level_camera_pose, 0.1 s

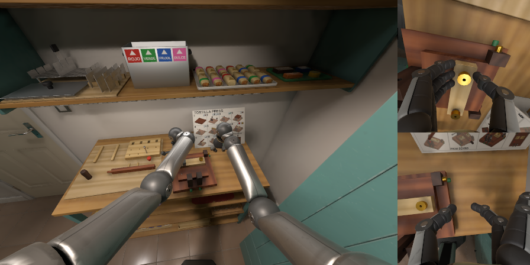R 132 638 559, 4 95 30, 99 -8 14, 27, tips 0 -23 145, 23 101 130, 0 22 147, -23 101 131. L -122 701 516, -1 100 0, -28 0 96, 34, tips 0 27 145, 23 -25 147, 0 -25 147, -23 -25 147. Base. Head 0 41. Camera 811, 0 66 75, 100 0 0
R533659390504595530599492514027t500500500i500500500m500500500r500500500 L470675379499600500472500596034t500500500i500500500m500500500r500500500 B500500500 E500500

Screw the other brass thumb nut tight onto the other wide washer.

Ri500502498r500502498 L469675380499600500472500596019t500491500i500509500m500509500r500509500
